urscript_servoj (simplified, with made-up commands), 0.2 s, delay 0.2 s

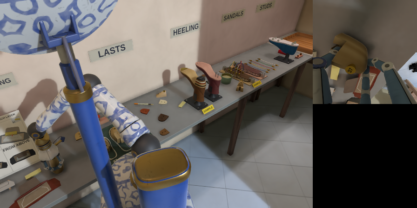R joints -29 55 43 94 -45 51 -104, 319 431 52, -1 0 -100, -96 -26 1, 42, tips 0 -68 147, 7 8 146, -6 7 146. Torso joints 536. Base. Camera -478 81 922, 78 -19 -59, -27 -96 -5
servoj([-0.5144, 0.9547, 0.7536, 1.6370, -0.7931, 0.8889, -1.8223])
rq_move(179)
set_thumb([0.000, -0.068, 0.147])
set_index([0.007, 0.008, 0.146])
set_middle([-0.006, 0.007, 0.146])
set_torso([0.536])
set_base([0.000, 0.000, 0.0000])

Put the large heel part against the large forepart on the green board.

servoj([-0.4929, 0.9020, 0.7909, 1.6362, -0.7544, 0.9403, -1.8452])
rq_move(175)
set_thumb([0.000, -0.042, 0.148])
set_index([-0.021, -0.013, 0.120])
set_middle([0.021, -0.013, 0.121])
